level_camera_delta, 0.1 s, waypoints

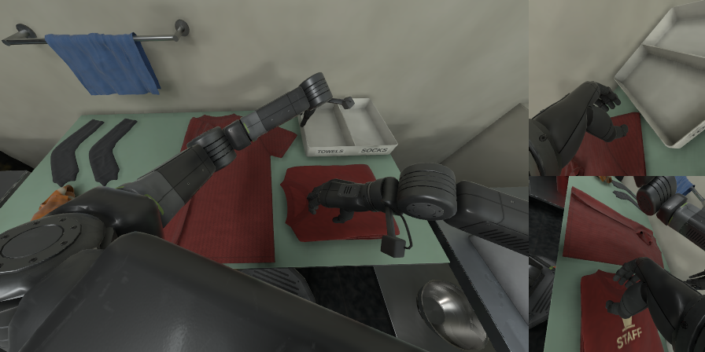R 155 446 175, 0 100 0, -87 0 49, 43, tips 15 18 124, 21 76 125, 4 76 125, -13 76 121, -28 78 109. L 144 441 561, -9 98 15, -19 13 -97, 43, tips 15 -18 125, 21 -75 125, 4 -76 125, -13 -76 122, -28 -78 109. Base. Head 20 54. Camera 578, -1 83 56, 100 1 0

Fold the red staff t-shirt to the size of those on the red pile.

R410530460500469500498t500501500i500499500m500500500r500499500l500500500 L480540530489475491501t500500500i500500500m500500500r500501500l500500500 B500500500
